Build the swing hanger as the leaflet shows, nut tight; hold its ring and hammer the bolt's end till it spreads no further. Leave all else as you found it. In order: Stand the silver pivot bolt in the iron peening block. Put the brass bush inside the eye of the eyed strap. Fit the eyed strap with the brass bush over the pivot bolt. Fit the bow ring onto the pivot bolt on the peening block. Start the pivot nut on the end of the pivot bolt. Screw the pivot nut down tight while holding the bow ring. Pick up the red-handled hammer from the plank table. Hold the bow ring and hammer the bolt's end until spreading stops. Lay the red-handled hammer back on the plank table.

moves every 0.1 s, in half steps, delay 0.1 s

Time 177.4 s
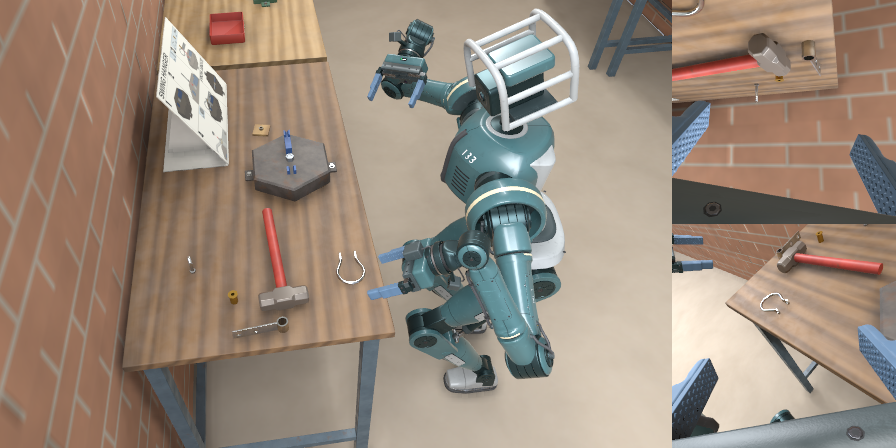C548 R534719557462544419415517549110e548760640 L519739431416553511474479406110e602770400

hold
R500498500 L500498500
R500490500e500490500 L500490500e500490500
R500480500e500480500 L500480500e500480500
R500470500e500470500 L500470500e501470502
R500462500e500462500 L500462500e500462500
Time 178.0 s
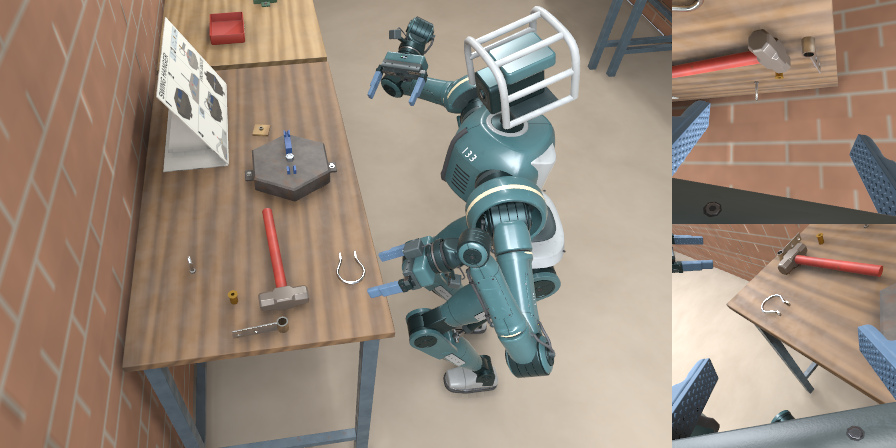C548 R534717557462544419415517549110e548757640 L519737431416553511474479406110e602768400

R500454500e498454501 L500454500e499454498
R500448500e496448500 L500448500e495448496
R500454500e497454499 L500454500e496454498
R500460500e500460500 L500460500e500460500
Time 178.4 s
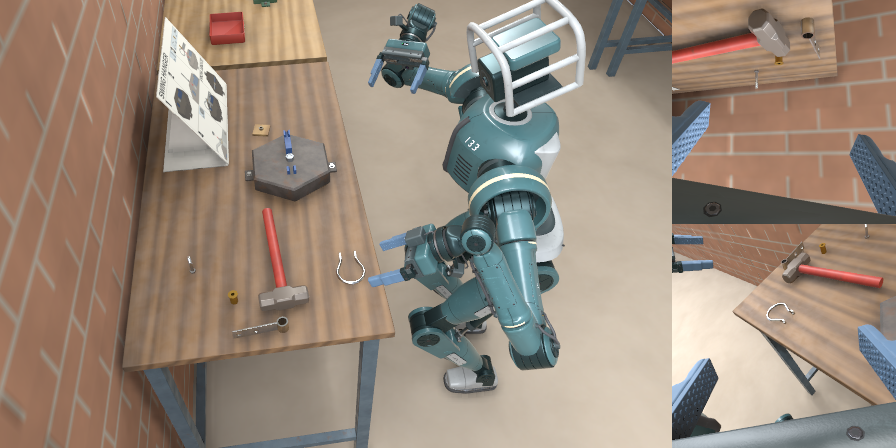C548 R534706557462544419415517549110e547747639 L519726431416553511474479406110e601758399

R500462500e500462500 L500462500e501462502
R500460500e500460500 L500460500e500460500
R500462500e500462500 L500462500e500462500
R500462500e500464500 L500462500e501464502
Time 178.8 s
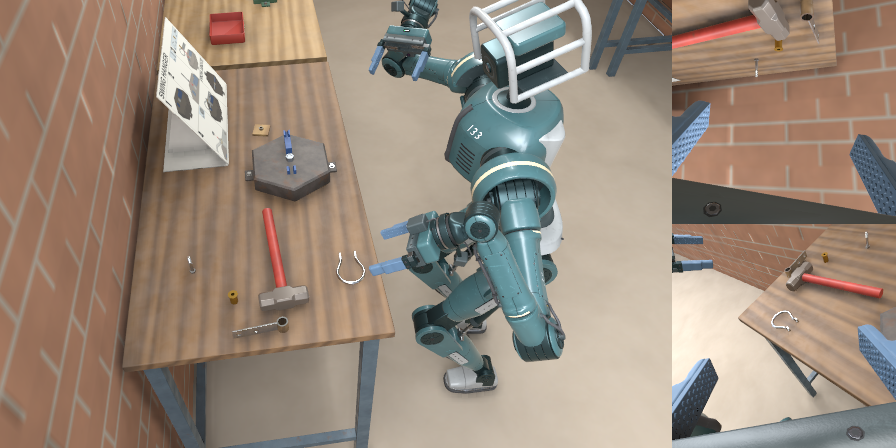C548 R534697557462544419415517549110e547738639 L519717431416553511474479406110e601749399

R500458500e500458500 L500458500e500458500
R500458500e500458500 L500458500e500458500
R500460500e500460500 L500460500e500460500
R500462500e501462502 L500462500e501462502
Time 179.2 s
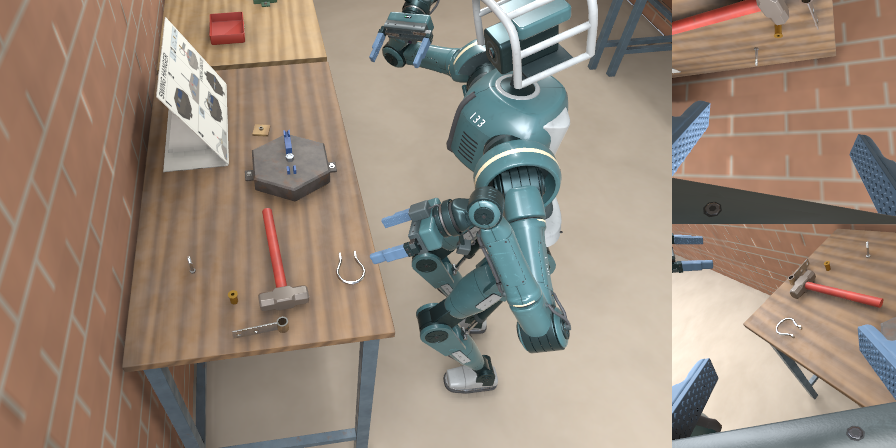C548 R534688557462544419415517549110e547729639 L519708431416553511474479406110e601739399

R500460500e501460502 L500460500e501460502
R500458500e500458500 L500458500e500458500
R500458500e500458500 L500458500e500458500
R500458500e500458500 L500458500e500458500
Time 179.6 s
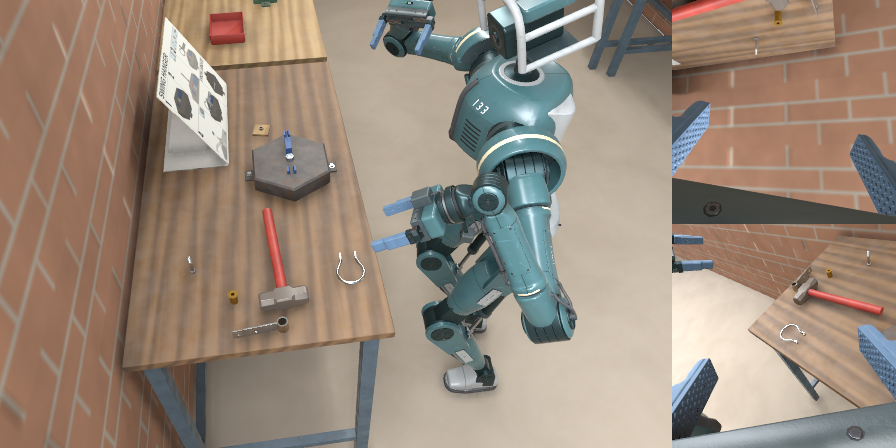C548 R534679557462544419415517549110e547720639 L519699431416553511474479406110e601730399

R500458500e500458500 L500458500e500458500
R500458500e500458500 L500458500e500458500
R500460500e500460500 L500460500e501460502
R500462500e502462499 L500462500e501462502
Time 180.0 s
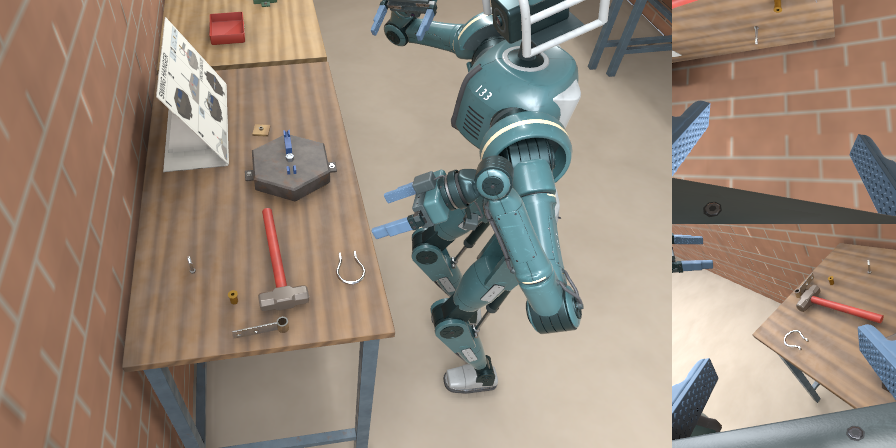C548 R534670557462544419415517549110e547711639 L519689431416553511474479406110e601721399

R500466500e503466501 L500466500e504466502
R500474500e506474501 L500474500e505474504
R500484500e503484501 L500484500e505484504
R500492500
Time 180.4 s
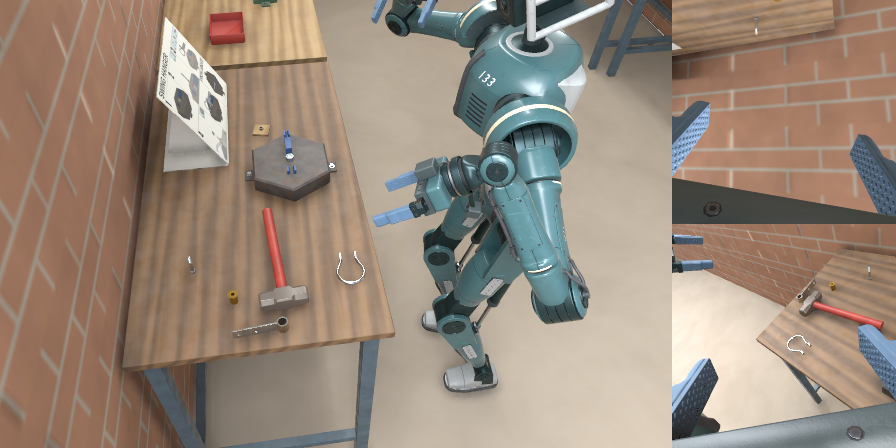C548 R534662557462544419415517549110e548703640 L519682431416553511474479406110e602714400

hold
hold
hold
hold
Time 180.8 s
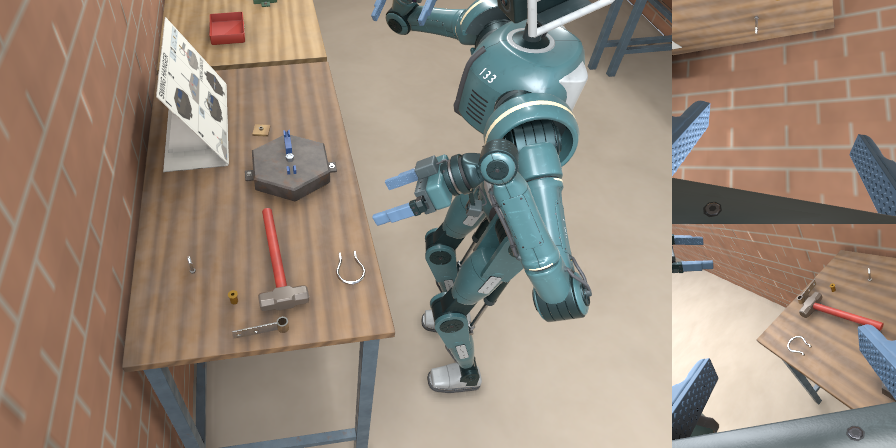C548 R534661557462544419415517549110e548702639 L519681431416553511474479406110e602713400

R500500500 L500498500
B502504502
B504510506
B507517511
B510523514
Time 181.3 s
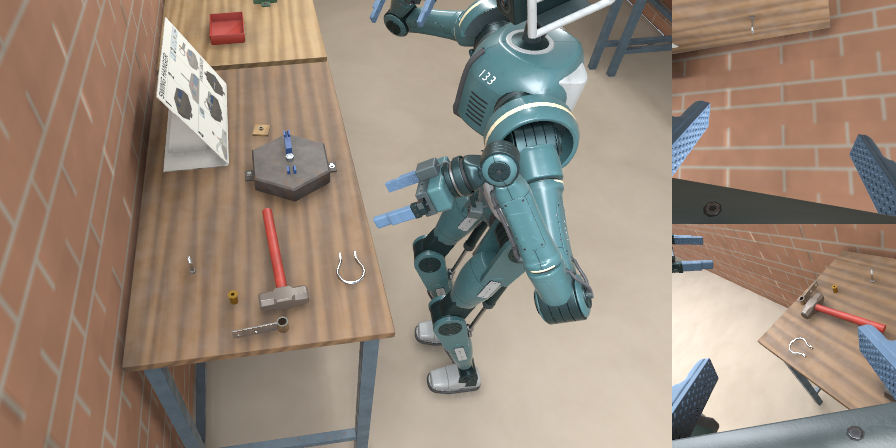C548 R534661555462544418414517549110e546702637 L519681429416553510475479406110e602713398

B512528517
B513531519
B514533521
B514533521
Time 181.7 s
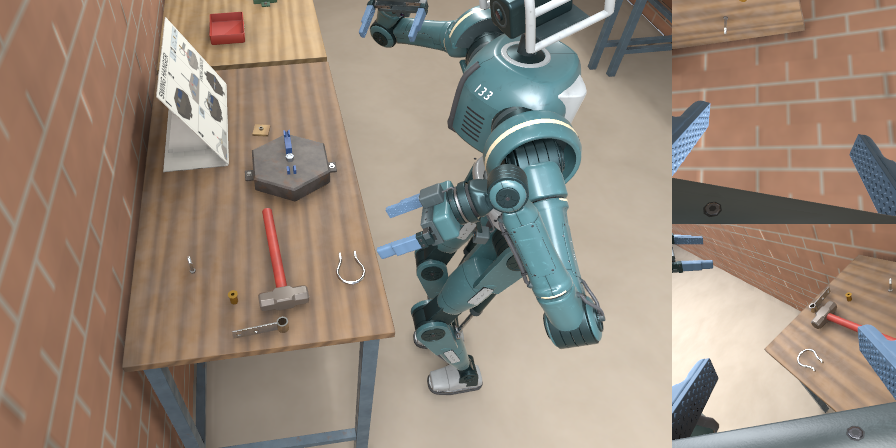C548 R526661537467544416412517544110e536702622 L519681410415553505481479404110e603713386

B514532520
B513530518
B511525515
B508520512
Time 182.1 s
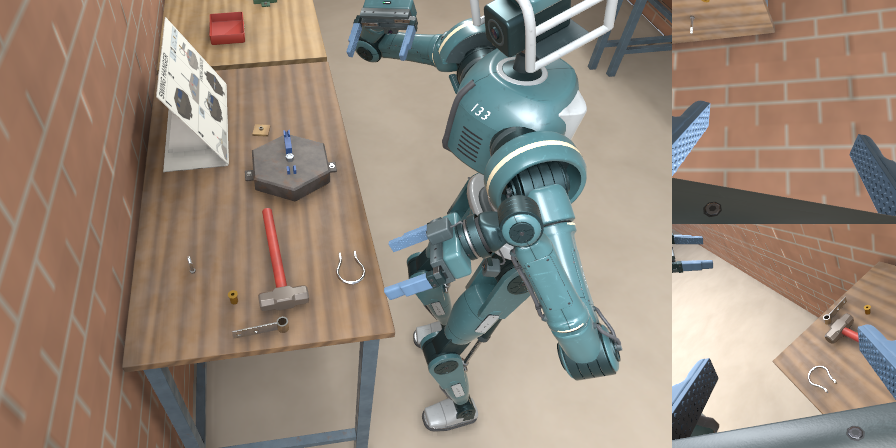C548 R519661517472544415409517538110e524702603 L520681390415553500486479403110e606713371

B506514509
B503507505
hold
hold
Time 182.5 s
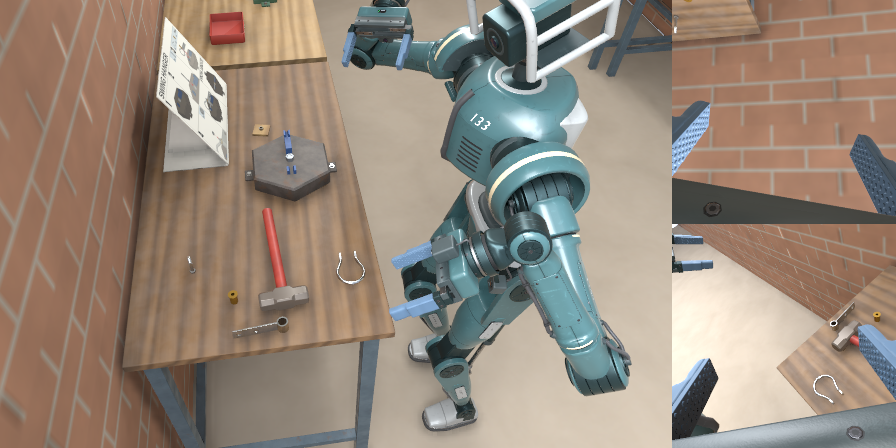C548 R517661510474544414408517536110e519702594 L521681383415553498489479403110e608713365

B500501500
B501503502
B502504503
B502504503
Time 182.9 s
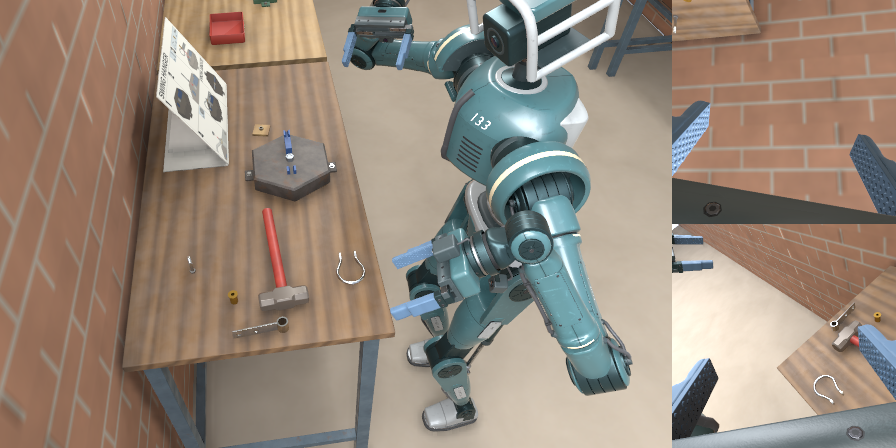C548 R518661510475544414408517536110e518702593 L521681383415553498489479403110e608713364

B503505503
B503506503
B503507504
B503507504
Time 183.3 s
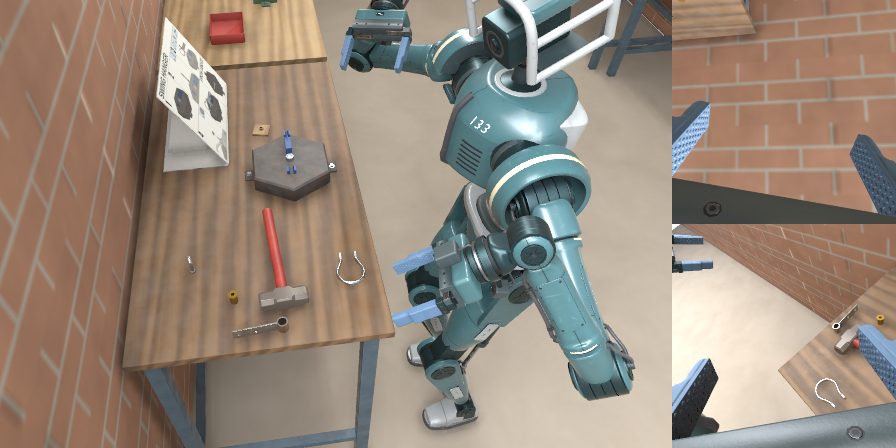C548 R516661506475544414408517535110e517702590 L521681379415553497490479403110e608713362

B503507504
B503508505
B504509506
B504509506
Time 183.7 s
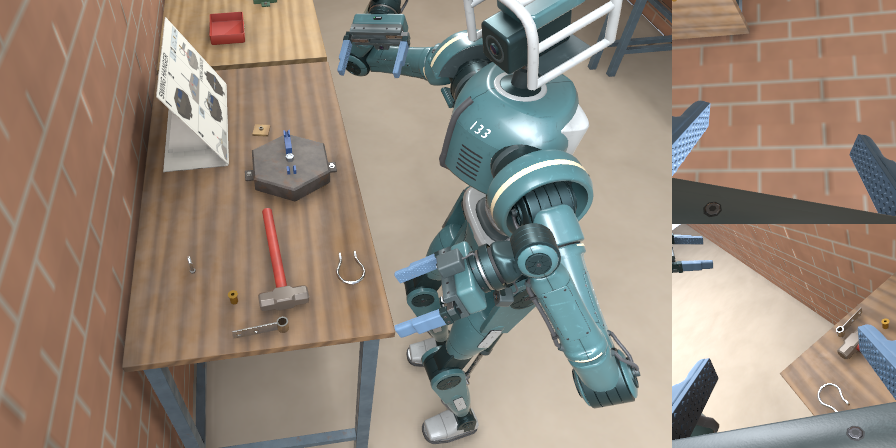C548 R515661502477544413407517534110e514702586 L522681375415553496491479403110e609713359

B504509505
B504509506
B504509506
B504510506
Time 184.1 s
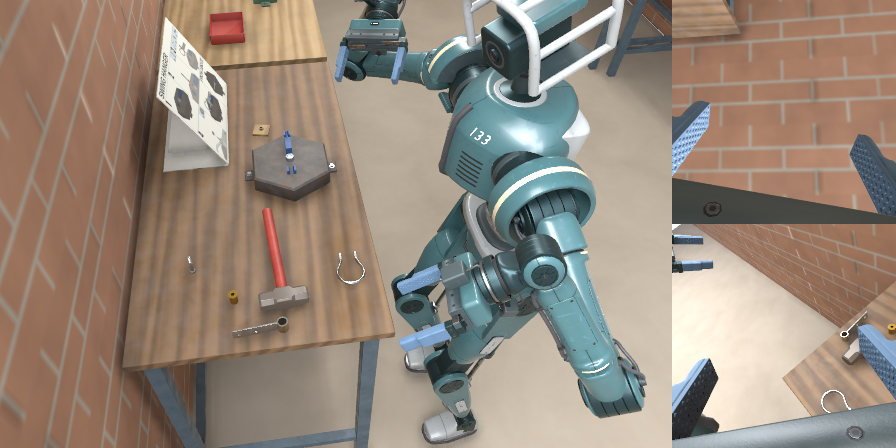C548 R514661496478544413407517532110e512702580 L523681369415553494493479403110e610713355

B504510506
B504510506
B505509506
B505509506
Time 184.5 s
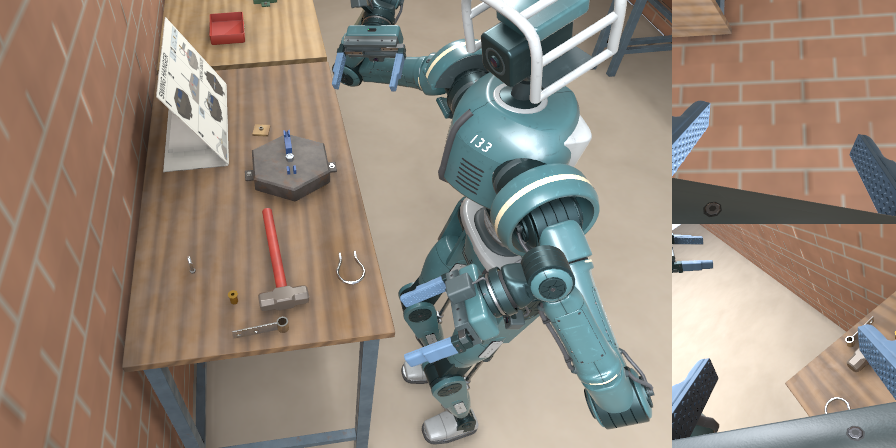C548 R513661490480544413406517530110e509702574 L524681363416553493495479402110e612713351

B504509505
B503509505
B503508505
B503508505
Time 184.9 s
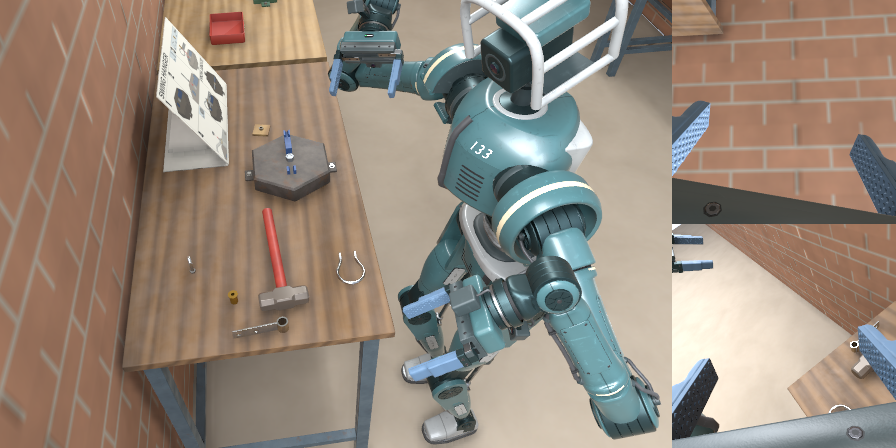C548 R512661484481544412406517529110e506702568 L525681358416553491497479402110e613713347

B504507505
B503507504
B503506504
B502505503
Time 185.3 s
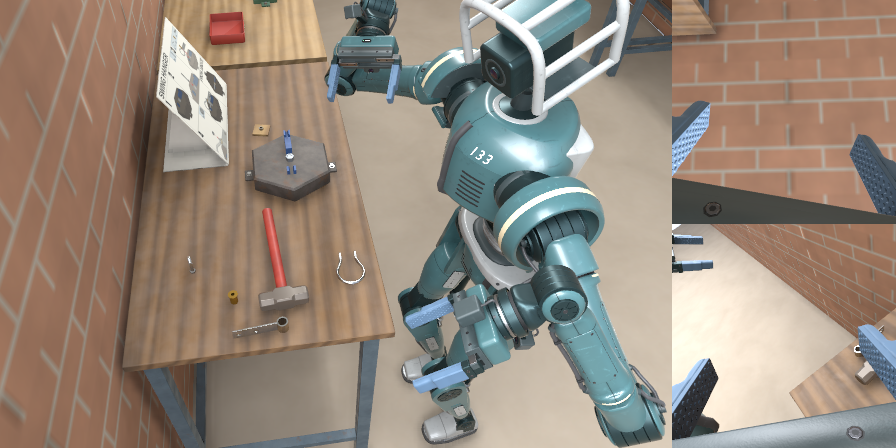C548 R510661480483544412405517527110e504702563 L526681354416553490498479402110e614713344

B502504503
B502504502
B501503502
B501502501
